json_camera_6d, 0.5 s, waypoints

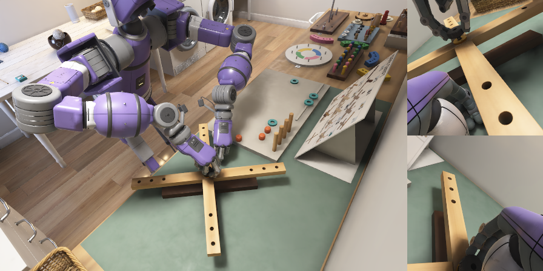R 9 106 789, 11 71 70, 85 30 -43, 25, tips 14 26 124, 25 66 125, 7 67 125, -10 43 56. L 49 68 951, -7 72 69, -5 -70 72, 20, tips 15 -29 124, 23 -64 125, 6 -65 125, -10 -40 66. Base. Camera 736, -10 -71 -70
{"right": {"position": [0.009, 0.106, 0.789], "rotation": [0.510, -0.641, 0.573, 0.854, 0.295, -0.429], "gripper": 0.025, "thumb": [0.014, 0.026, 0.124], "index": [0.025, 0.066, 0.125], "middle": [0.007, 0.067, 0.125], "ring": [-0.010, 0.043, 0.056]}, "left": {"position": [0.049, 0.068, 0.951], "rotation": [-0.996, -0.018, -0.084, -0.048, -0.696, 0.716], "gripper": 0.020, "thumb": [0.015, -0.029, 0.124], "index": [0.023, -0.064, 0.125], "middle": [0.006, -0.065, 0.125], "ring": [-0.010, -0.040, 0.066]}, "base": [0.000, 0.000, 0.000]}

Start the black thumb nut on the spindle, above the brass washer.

{"right": {"position": [0.011, 0.107, 0.789], "rotation": [0.992, -0.025, -0.127, -0.074, 0.697, -0.713], "gripper": 0.010, "thumb": [0.020, 0.057, 0.113], "index": [0.022, 0.053, 0.121], "middle": [0.006, 0.053, 0.120], "ring": [-0.010, 0.042, 0.056]}, "left": {"position": [0.049, 0.068, 0.951], "rotation": [-0.996, -0.018, -0.085, -0.048, -0.696, 0.716], "gripper": 0.020, "thumb": [0.015, -0.029, 0.124], "index": [0.023, -0.064, 0.125], "middle": [0.006, -0.064, 0.125], "ring": [-0.010, -0.040, 0.066]}, "base": [0.000, 0.000, 0.000]}
